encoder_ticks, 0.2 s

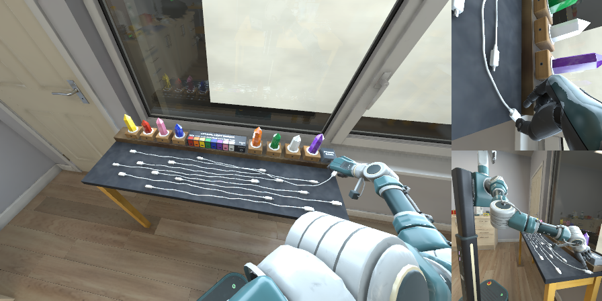R joints -46 41 54 72 91 -39 -89, 178 -737 38, 6 -50 -87, 99 13 0, 12, tips 15 28 124, 15 66 126, 7 44 74, -10 40 66, -22 39 59. Torso joints 774. Base. Head -35 48. Camera 114 -52 693, 55 -38 -75, -57 -82 0
1529,2519,2662,2862,3089,1602,1041,12,15,28,124,15,66,126,7,44,74,-10,40,66,-22,39,59,774,0,0,2048,1651,2595

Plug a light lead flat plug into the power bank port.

1535,2519,2659,2854,3091,1602,1033,12,15,28,124,15,66,126,7,44,74,-10,40,66,-21,39,59,774,0,0,2048,1651,2594
